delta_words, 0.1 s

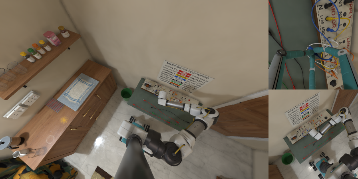R 357 1089 368, 28 94 18, 90 -32 31, 0, tips 0 -3 194, 8 1 197, -8 1 197. Base. Camera 1992, 0 91 42, 100 0 0

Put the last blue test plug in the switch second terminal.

R right 75 up 7 away 1 tipaway 2 ccw 1 tipright 13 open 12t500507497i477494490m523492490 B500500500
